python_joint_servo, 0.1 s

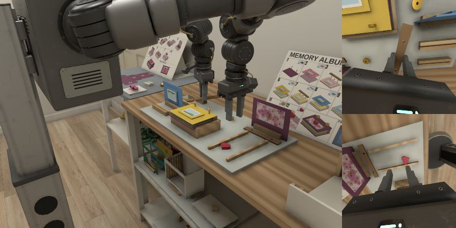R joints 103 32 -119 113 -66 2 79, 479 -237 133, 0 0 -100, -100 0 0, 36. L joints 96 -2 -124 70 -59 17 -34, 585 54 88, 0 -1 -100, 33 95 0, 21. Torso joints 788. Base. Camera -115 -812 512, 47 78 -41, 84 -54 -5
right.servo_j([1.793, 0.558, -2.070, 1.969, -1.149, 0.032, 1.374])
right.gripper.move(0.036)
left.servo_j([1.678, -0.028, -2.169, 1.227, -1.023, 0.292, -0.597])
left.gripper.move(0.021)
torso.move(0.788)
base.move(0.000, 0.000, 0.000)

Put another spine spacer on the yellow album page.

left.servo_j([1.751, -0.062, -2.179, 1.341, -0.990, 0.307, -0.812])
left.gripper.move(0.000)
